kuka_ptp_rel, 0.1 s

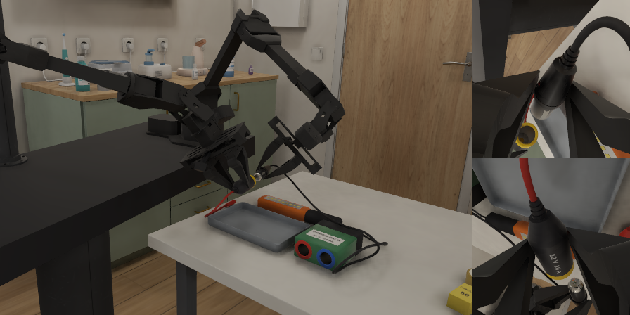R joints 63 44 64 -26 42 -19, 406 75 76, 50 33 -80, -85 -2 -53, 27. L joints 22 39 82 39 89 -61, 398 196 66, -59 -44 -67, 70 13 -70, 22. Camera 783 -650 371, -45 84 -28, 88 48 3

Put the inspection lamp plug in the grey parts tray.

R: PTP_REL {A1 -0.20, A2 0.87, A3 -1.25, A4 0.01, A5 1.22, A6 2.85}
R: GRIP(16.5)
L: GRIP(12.4)
